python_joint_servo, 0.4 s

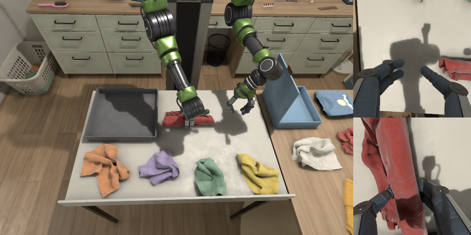R joints -25 25 41 18 -102 27, 452 -9 18, 0 0 -100, 100 -7 0, 20, tips 0 -34 146, 12 1 147, -12 5 147. L joints 11 -7 99 41 -91 76, 446 215 116, 17 0 -98, 0 -100 0, 29, tips 0 24 145, 12 -23 147, -12 -23 147. Torso joints 801. Base. Camera 979 -115 868, -55 5 -83, 4 100 3
right.servo_j([-0.438, 0.428, 0.721, 0.322, -1.772, 0.466])
right.gripper.move(0.020)
right.move_thumb(0.000, -0.034, 0.146)
right.move_index(0.012, 0.001, 0.147)
right.move_middle(-0.012, 0.005, 0.147)
left.servo_j([0.197, -0.131, 1.728, 0.717, -1.585, 1.325])
left.gripper.move(0.029)
left.move_thumb(0.000, 0.024, 0.145)
left.move_index(0.012, -0.023, 0.147)
left.move_middle(-0.012, -0.023, 0.147)
torso.move(0.801)
base.move(0.000, 0.000, 0.000)

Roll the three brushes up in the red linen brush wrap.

right.gripper.move(0.002)
right.move_thumb(0.000, -0.023, 0.144)
right.move_index(0.012, -0.007, 0.144)
right.move_middle(-0.012, -0.003, 0.144)
left.gripper.move(0.030)
